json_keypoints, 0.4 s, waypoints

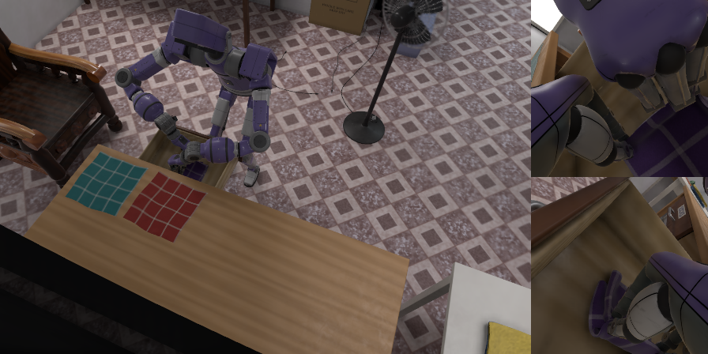R 413 -50 716, 22 0 -98, -1 100 0, 0, tips 14 38 125, 17 52 126, 6 45 63, -10 43 56. L 502 -49 715, 21 0 -98, -1 100 0, 0, tips 16 -36 125, 18 -51 125, 7 -45 63, -10 -43 56. Base. Camera 1186 679 2184, -48 -19 -86, -39 92 1
{"right": {"points": [386.5, -49.7, 832.7, 412.7, -59.5, 715.6, 412.5, -39.5, 715.6], "thumb": [14.3, 37.6, 124.9], "index": [16.7, 51.6, 125.7], "middle": [6.2, 44.8, 62.8], "ring": [-9.9, 43.4, 55.6]}, "left": {"points": [477.0, -50.0, 832.4, 502.3, -39.5, 715.1, 502.5, -59.5, 715.1], "thumb": [16.0, -36.2, 125.4], "index": [18.2, -50.7, 125.5], "middle": [6.6, -45.1, 62.7], "ring": [-10.1, -42.9, 55.7]}, "base": [0.0, 0.0, 0.000]}

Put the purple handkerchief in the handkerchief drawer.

{"right": {"points": [388.6, -85.0, 819.9, 413.0, -94.7, 702.4, 412.8, -74.7, 702.3], "thumb": [16.6, 54.2, 119.1], "index": [19.6, 34.9, 119.1], "middle": [6.2, 44.7, 62.8]}, "left": {"points": [479.6, -84.3, 819.4, 502.8, -73.6, 701.7, 503.0, -93.6, 701.7], "thumb": [16.4, -56.0, 118.5], "index": [19.6, -33.4, 118.5], "middle": [6.6, -45.2, 62.7], "ring": [-10.1, -42.0, 56.4]}, "base": [0.1, 0.1, 0.000]}
